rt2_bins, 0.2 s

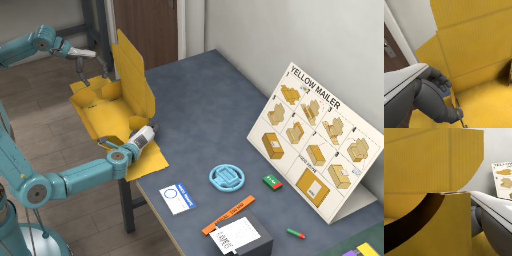R 550 -109 13, 36 76 -55, 88 -8 46, 35, tips 31 25 122, 21 75 125, 4 76 126. L 482 127 109, 13 -44 -89, -99 -8 -10, 52, tips 15 -14 124, 21 -81 125, 4 -80 125. Base. Camera 41 -1358 1214, 37 65 -66, 87 -49 0

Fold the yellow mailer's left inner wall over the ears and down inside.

0 128 128 128 128 128 128 139 128 128 128 128 128 128 128 128 128 124 159 126 106 118 140 118 128 128 128 128 128 128 128 128 128 128 128 128
